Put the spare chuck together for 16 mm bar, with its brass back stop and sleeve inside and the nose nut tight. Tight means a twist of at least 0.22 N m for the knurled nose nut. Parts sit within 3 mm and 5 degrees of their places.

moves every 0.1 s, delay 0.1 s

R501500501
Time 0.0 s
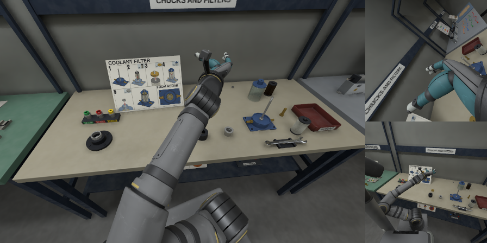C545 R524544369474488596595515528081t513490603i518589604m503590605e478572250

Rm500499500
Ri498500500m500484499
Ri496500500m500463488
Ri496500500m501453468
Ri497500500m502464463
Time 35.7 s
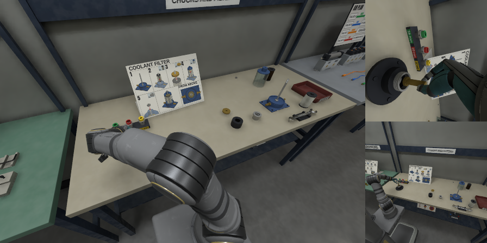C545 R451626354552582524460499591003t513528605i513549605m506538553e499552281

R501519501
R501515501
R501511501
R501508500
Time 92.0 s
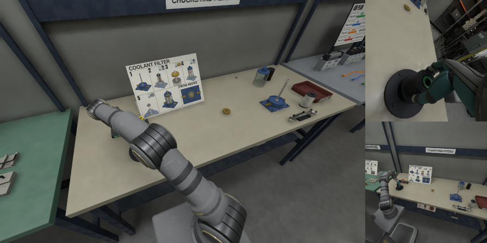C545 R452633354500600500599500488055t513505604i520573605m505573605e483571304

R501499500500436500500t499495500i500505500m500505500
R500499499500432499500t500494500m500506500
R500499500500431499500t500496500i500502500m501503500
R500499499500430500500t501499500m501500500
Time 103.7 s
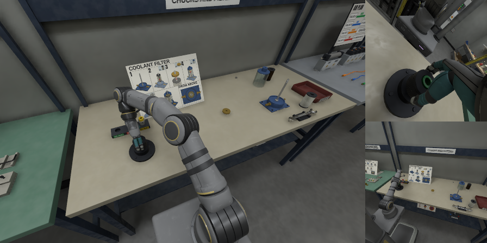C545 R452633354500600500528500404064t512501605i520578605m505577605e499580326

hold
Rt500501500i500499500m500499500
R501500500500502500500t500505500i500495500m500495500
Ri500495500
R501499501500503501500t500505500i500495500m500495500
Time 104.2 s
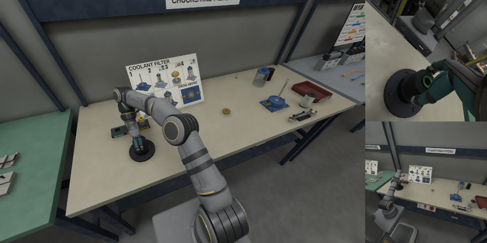C545 R452633354501600500527500404059t513504605i520575605m505575605e499580326

R501499501500504501500t500504500i500495500m500495500
R501499500500506500500t500501500i500499500m500499500
R501500500500510500500t501510500i499495500m500495499
R501500501500517500500t502519498i499491500m500491498
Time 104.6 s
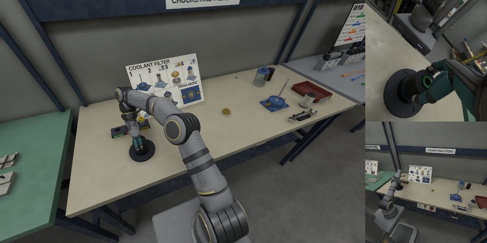C545 R452633354500600500523500403055t512506604i520573605m505573606e500579326

R500499501500533500500t502526496i499487499m500488497
R501499500500550500500m500489498
R501499500500563500500t502525496i498485499m500487498
R501499500500569501500
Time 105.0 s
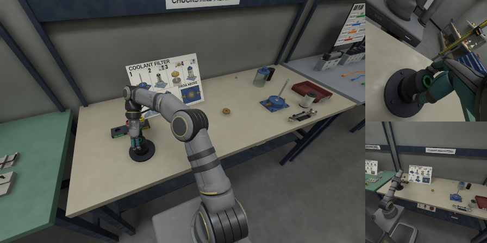C545 R452633354500600501484501401051t512508604i521572605m505571605e505576325

R500499500500571501500t503526496
R500499500500572501500
R501499500500572501500
R501499500500571500500
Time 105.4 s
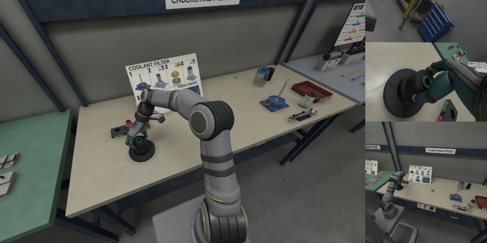C545 R452633354500600501419501442051t512507605i520571605m505570605e517562316

R501500500500571500500
R501500500500570500500
R501500500500563501500
R501500500501555500500
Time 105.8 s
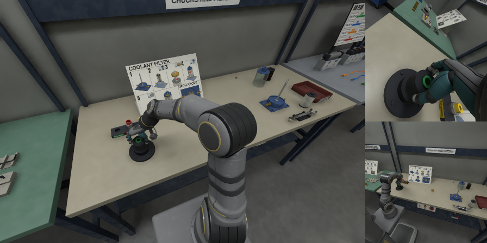C545 R452633354501600500402501518051t512507605i520571605m505570605e520551299

R501500500501549500500
R501500500501543500500
R500500500500538501500
R500500500500535501500
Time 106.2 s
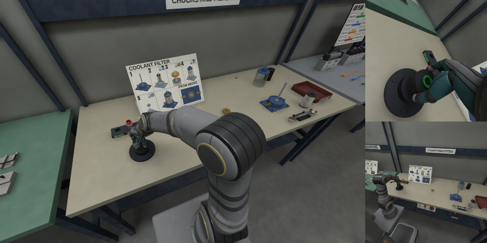C545 R453633354501600500426501567051t512508605i520571606m505571605e518548288

R500500500500535500500
R500500500501539499500e488501495
R500499500501546499500
R500499501502553499500t505526495
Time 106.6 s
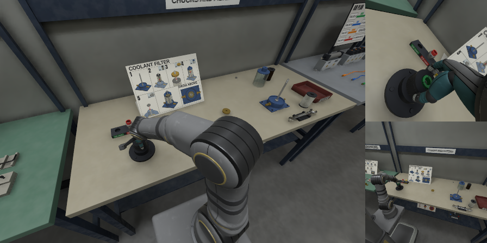C545 R452633354499600499459501591051t512508605i520572606m505571605e516547285

R500499501502560499500
R500499501502565498500
R499499501501569498500
R499499501501571499500
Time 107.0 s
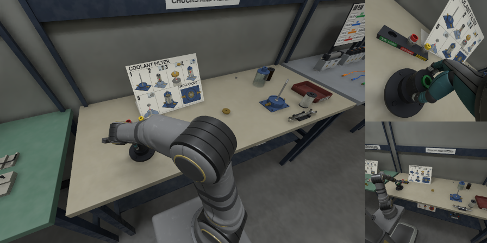C545 R452633354499600500525501597051t514508605i520572606m505571605e508549287

R499499501500571499500
R500499501500571499500
R500499501500571499500
R500499501500571499500
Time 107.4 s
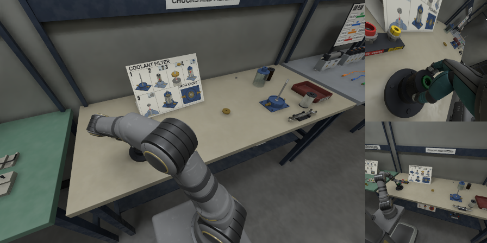C545 R452633354499600500587501549051t513508605i520571606m505571605e494558295

R500499501499571499500
R500499501499564499500
R500499501499544499500
Rt502526496
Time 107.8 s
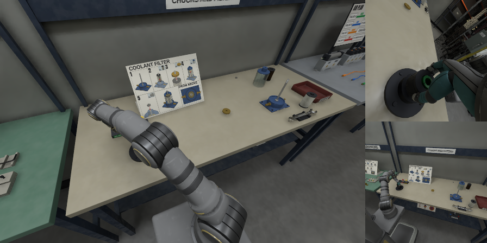C545 R452633354499600501597501475051t513508605i520571606m505571605e484570305

hold
hold
hold
R501499501500498500500t502523496i498487499m500489498
R501499501500495500500t501511499i499494499m500495499
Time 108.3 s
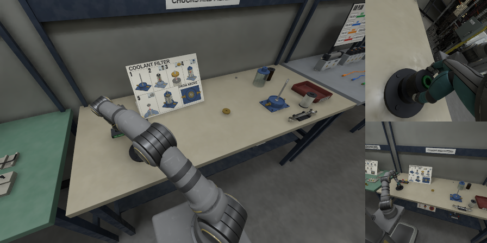C545 R452633354500600500593500463051t513508605i520571606m505571605e483574308

R500499501500485500500t500499500i500501500m500501500
R500499501500474500500t500499500
R501499501500460500500t500498500i500501500m501501500
R501499500500450500500t500498500i500502500m500502500
